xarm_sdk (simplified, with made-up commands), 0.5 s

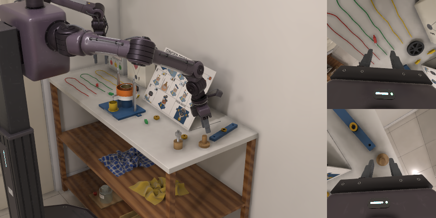R 525 -531 89, 22 -11 -97, -47 -89 0, 41. L 547 308 151, 0 0 -100, 64 -77 0, 48. Base. Camera -760 -1754 1040, 58 68 -44, 76 -65 0
right.set_servo_cartesian([524.6, -531.3, 88.6, 180.0, -14.1, -27.7])
right.set_gripper_position(321)
left.set_servo_cartesian([547.1, 307.5, 151.5, -179.9, 0.1, 39.4])
left.set_gripper_position(374)
base.move(0.0, 0.0, 0.0)

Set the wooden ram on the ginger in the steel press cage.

right.set_servo_cartesian([517.5, -530.7, 45.5, 180.4, -14.0, -27.4])
